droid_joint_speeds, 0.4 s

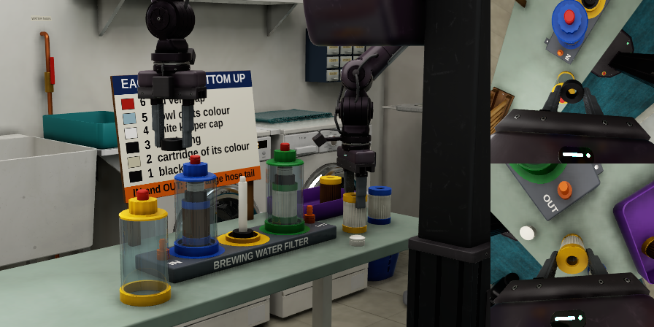R joints 74 60 -122 100 -46 -15 64, 364 -316 855, 0 -1 -100, 89 -46 0, 54. L joints 101 61 -116 131 -74 -7 95, 338 225 1048, 0 0 -100, -89 -46 0, 42. Torso joints 890. Base. Camera -693 1011 1218, 72 -67 -16, -68 -73 0

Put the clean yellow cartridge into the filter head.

[0.27, 0.24, 0.15, 0.44, -0.43, -0.04, 0.19, 0.60, 0.00, 0.00, 0.00, 0.00, 0.00, 0.00, 0.00, 0.71, 0.000, 0.000, 0.000, 0.000]
